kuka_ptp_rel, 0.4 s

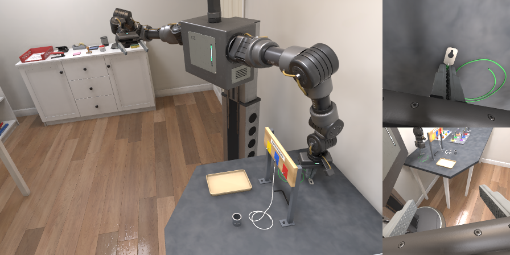R joints 63 74 -26 129 -60 48 -105, 364 -249 1232, -3 88 -48, 99 11 13, 110. L joints 125 67 124 111 17 4 -27, 60 602 819, -13 -16 -98, 79 -61 0, 3. Torso joints 771. Camera 858 1046 1606, -43 -73 -54, -83 56 -9

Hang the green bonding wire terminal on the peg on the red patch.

R: PTP_REL {A1 0.19, A2 -0.05, A3 0.08, A4 0.05, A5 -0.03, A6 0.06, A7 0.24}
L: PTP_REL {A1 4.78, A2 -12.32, A3 -8.80, A4 4.84, A5 0.40, A6 3.90, A7 11.28}
L: GRIP(3.6)
SET_torso({t1 -1.0})
